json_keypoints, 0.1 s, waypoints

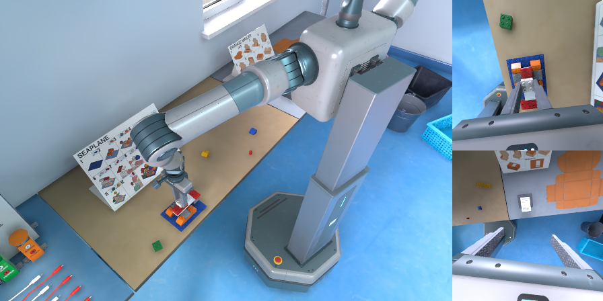R 413 -438 550, 0 0 -100, 0 -100 0, 128. L 206 579 85, 0 0 -100, 97 24 0, 30. Base. Camera -468 846 1168, 54 -40 -74, -59 -80 0
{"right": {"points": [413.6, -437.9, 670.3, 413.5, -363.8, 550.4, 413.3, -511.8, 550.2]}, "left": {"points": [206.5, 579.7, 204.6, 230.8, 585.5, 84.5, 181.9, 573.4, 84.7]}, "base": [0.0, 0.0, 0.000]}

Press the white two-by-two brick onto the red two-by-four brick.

{"right": {"points": [414.3, -437.8, 670.0, 414.3, -363.6, 550.1, 414.1, -511.6, 549.9]}, "left": {"points": [208.9, 575.0, 200.8, 218.5, 577.5, 80.8, 198.8, 572.5, 80.8]}, "base": [-0.1, 0.2, 0.000]}
